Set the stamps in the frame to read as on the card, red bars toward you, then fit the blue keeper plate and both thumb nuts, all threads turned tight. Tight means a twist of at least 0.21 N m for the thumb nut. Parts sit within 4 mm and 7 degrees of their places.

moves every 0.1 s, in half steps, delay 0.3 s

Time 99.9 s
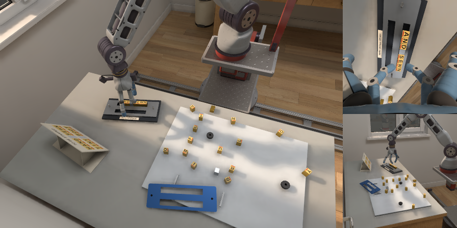C554 R445667393499600502490498600126t518402631i518604628m482520647r482480647e504543430

R600500481500476500500
R602500480500476498500
R603498482500476498500
R601500483500476498500
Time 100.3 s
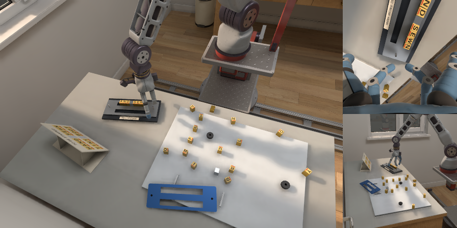C554 R469667389498600501471499596126t518402631i518604628m482520647r482480647e519534429

R600500481500476498500
R598500481500476498500
R595502484498476498500
R575514487498482498500
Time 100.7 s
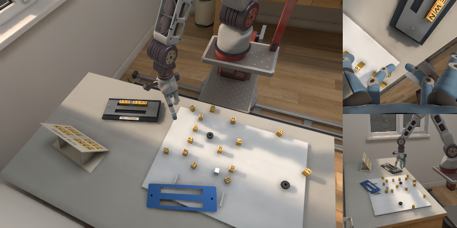C554 R491667385499600501454499589126t518402631i518604628m482520647r482480647e530530428

R553526490500488498500
R527530494
R510524499500498498500
R500514500
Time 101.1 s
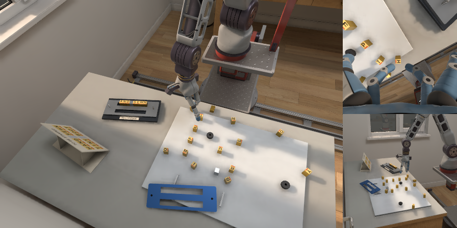C554 R507670383499600500443499582126t518402631i518604628m482520647r482480647e536528426

hold
hold
R500500500
hold
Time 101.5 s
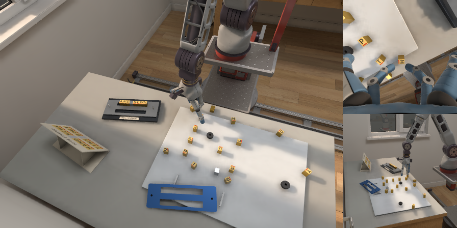C554 R508673382500600500442500582126t518402631i518604628m482520647r482480647e535530423

hold
R496506501500498500500
R492512501500496500500
R494520501
R496522501
R498520500
R500514500
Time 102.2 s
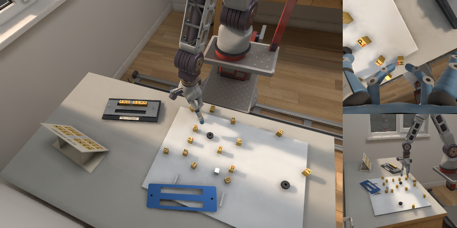C554 R507674383500600500441500581126t518402631i518604628m482520647r482480647e534531422

hold
R500502500
hold
hold
